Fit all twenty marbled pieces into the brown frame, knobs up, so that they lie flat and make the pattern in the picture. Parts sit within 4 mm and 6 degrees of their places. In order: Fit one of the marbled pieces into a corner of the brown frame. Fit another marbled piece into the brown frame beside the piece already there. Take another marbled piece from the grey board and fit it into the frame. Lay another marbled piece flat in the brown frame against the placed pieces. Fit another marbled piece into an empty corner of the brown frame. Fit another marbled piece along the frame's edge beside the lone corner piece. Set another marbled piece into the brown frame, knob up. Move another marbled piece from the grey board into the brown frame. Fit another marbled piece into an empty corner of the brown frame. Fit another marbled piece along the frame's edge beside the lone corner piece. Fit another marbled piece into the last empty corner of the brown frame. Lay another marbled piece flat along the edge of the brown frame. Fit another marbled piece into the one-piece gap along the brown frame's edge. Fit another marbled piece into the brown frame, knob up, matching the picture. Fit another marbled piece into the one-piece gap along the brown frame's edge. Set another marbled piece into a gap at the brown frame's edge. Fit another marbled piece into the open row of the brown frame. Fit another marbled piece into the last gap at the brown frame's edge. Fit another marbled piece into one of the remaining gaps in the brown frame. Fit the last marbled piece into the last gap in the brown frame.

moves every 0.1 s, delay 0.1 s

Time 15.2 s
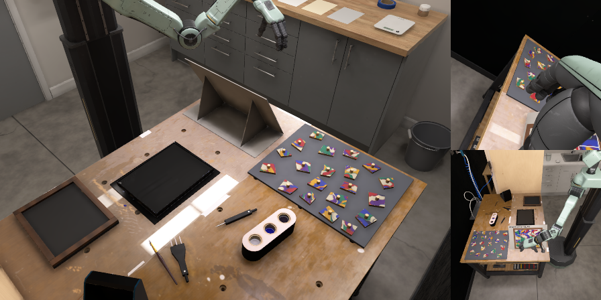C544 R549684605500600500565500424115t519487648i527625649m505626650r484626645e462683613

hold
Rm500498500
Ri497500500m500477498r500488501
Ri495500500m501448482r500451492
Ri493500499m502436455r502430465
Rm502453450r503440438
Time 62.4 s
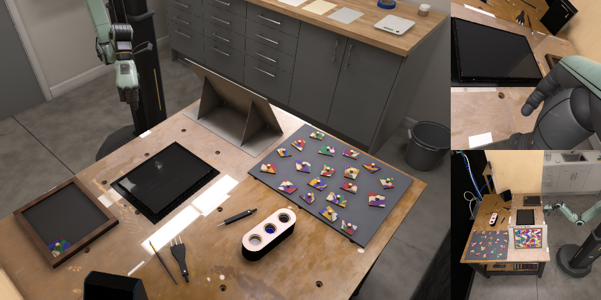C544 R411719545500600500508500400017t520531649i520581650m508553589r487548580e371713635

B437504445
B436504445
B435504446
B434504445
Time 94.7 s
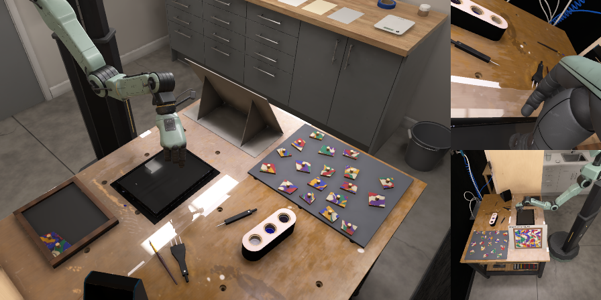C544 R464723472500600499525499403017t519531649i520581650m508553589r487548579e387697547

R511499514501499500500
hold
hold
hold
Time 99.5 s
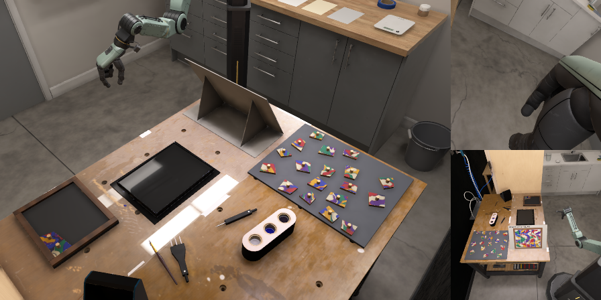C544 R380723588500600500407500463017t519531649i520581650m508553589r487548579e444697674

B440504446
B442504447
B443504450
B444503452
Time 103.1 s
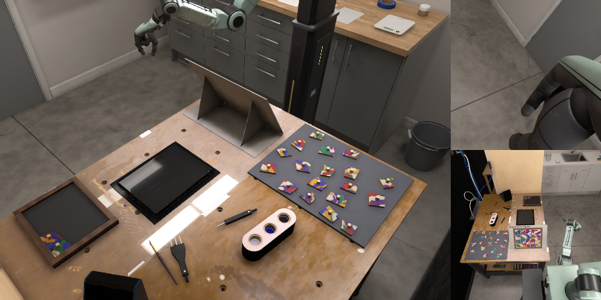C544 R412714628500600500403500523017t519531649i520581650m508553589r487548579e509689669

R517490441500496500500
R519491442500496500500
R522492443500496500500
R525493443500496500500
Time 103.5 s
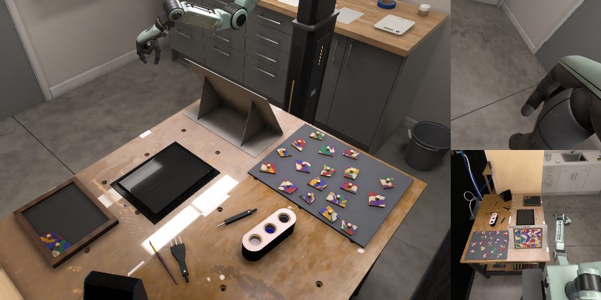C544 R420710601500600501401500517017t519531649i520581650m508553589r487548579e511681655

R527494444499496500500
R527494447499497500500
R523495458499497500500
R517496471
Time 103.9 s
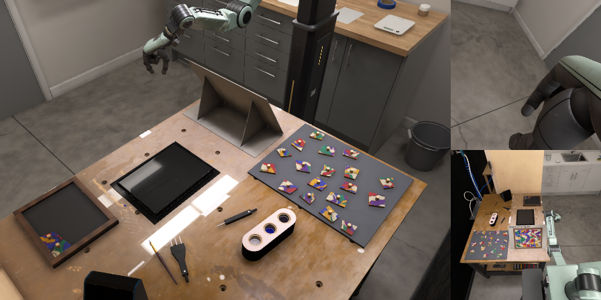C544 R432707579500600500401500512017t519531649i520581650m508553589r487548579e516673643

R509499486
R502499496
hold
R500500501500499500500
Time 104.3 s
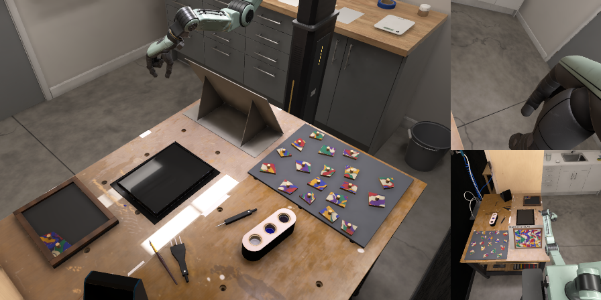C544 R434707575500600500401500511017t519531649i520581650m508553589r487548579e517672641

hold
hold
hold
B495500500
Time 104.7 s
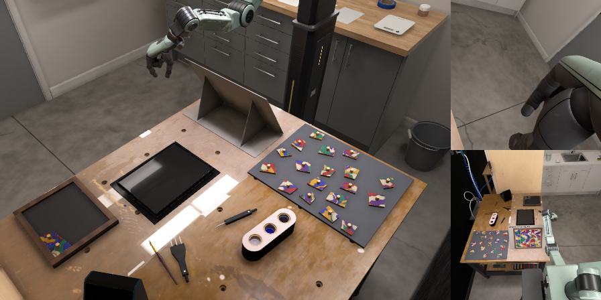C544 R434707575500600500401500510017t519531649i520581650m508553589r487548579e517672641

B486500500
B477500501
B469500502
B460500502
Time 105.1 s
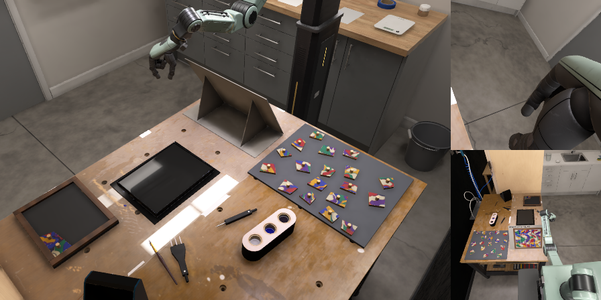C544 R440707569500600500401500511017t519531649i520581650m508553589r487548579e524672635

B453500501
B449500501
B445500500
B442500500
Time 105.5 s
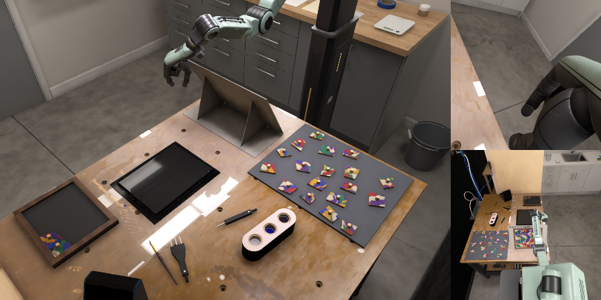C544 R458707554500600500401500511017t519531649i520581650m508553589r487548579e541672620

B441500499
B442500499
B445500499
B449500500
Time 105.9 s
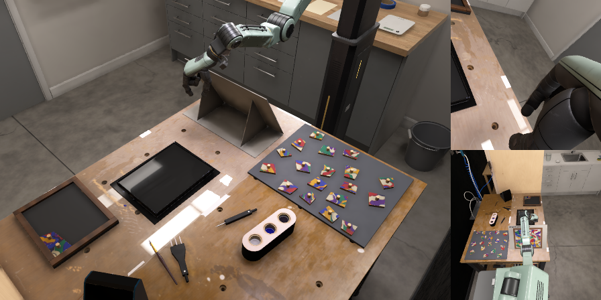C544 R477707537500600500401500511017t519531649i520581650m508553589r487548579e560672603

B454500500
B461500499
B469500499
B478500500
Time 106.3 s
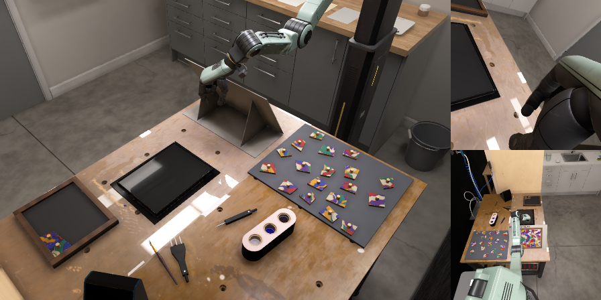C544 R491707526500600500401500511017t519531649i520581650m508553589r487548579e574672592

B487500500
hold
hold
R509501493500502500500 B500500500
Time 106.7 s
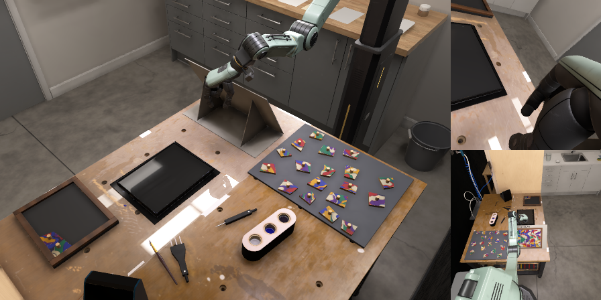C544 R493707524500600500401500511017t519531649i520581650m508553589r487548579e576672589

R521502481500504500500
R533507469500504500500
R541513463500505500500
R544517463500506500500
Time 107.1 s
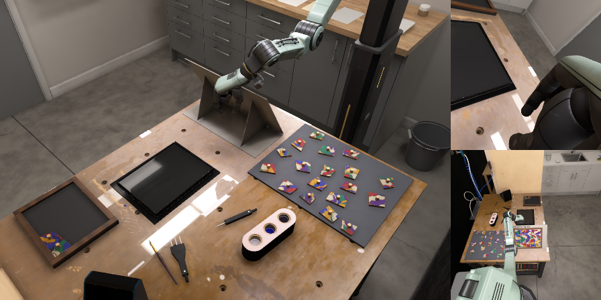C544 R507711511500600500402500518017t519531649i520581650m508553589r487548579e583668582

R545519467500505500500
R547520471500505500500
R550521476500506500500
R553522485500507500500
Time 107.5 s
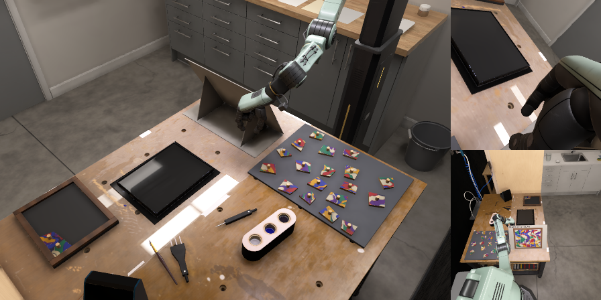C544 R528720498500600500404500526017t519531649i520581650m508553589r487548579e594663573

R553524495500508500500
R550525509500510500500
R545525520500511499500
R534527526500509499500
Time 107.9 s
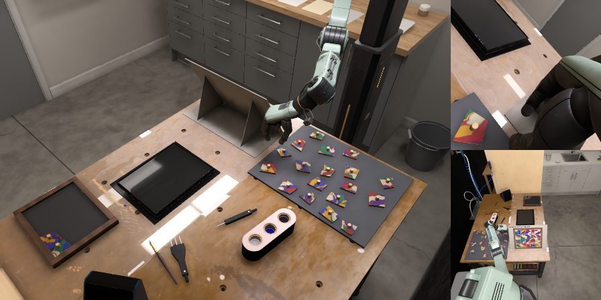C544 R550731501499600500409499541017t519531649i520581650m508553589r487548579e606674575

R523527527500508499500
R512527520500505499500
R504523509
R500514502
